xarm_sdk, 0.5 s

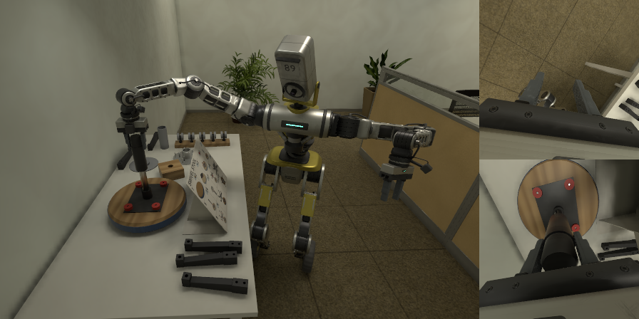R 416 -606 333, 0 0 -100, -38 92 0, 49. L 320 389 254, 29 0 -96, 63 -75 19, 52. Base. Camera 1197 106 839, -82 -27 -51, -32 95 1
right.set_servo_cartesian([415.8, -605.6, 333.4, 179.7, -0.1, -157.7])
right.set_gripper_position(379)
left.set_servo_cartesian([320.2, 389.2, 254.4, 169.0, -12.6, 42.4])
left.set_gripper_position(400)
base.move(0.0, 0.0, 0.0)

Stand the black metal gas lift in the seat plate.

right.set_servo_cartesian([415.8, -606.0, 305.7, 179.9, -0.1, -157.7])
right.set_gripper_position(301)
left.set_servo_cartesian([320.0, 389.7, 254.2, 168.9, -12.6, 42.4])
base.move(-0.1, 0.0, 0.0)
